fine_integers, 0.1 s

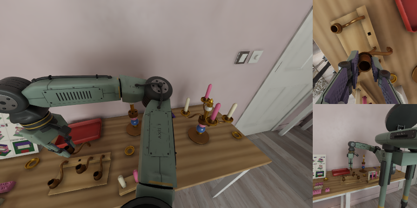R 533 268 184, 3 0 -100, 91 -42 3, 23. Base. Camera 241 -19 560, 78 -18 -59, -22 -98 0
53300,26829,18413,26347,16811,352,2350,0,0,0

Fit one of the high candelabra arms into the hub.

54827,25869,19113,27632,14563,330,1443,-4,-24,-1
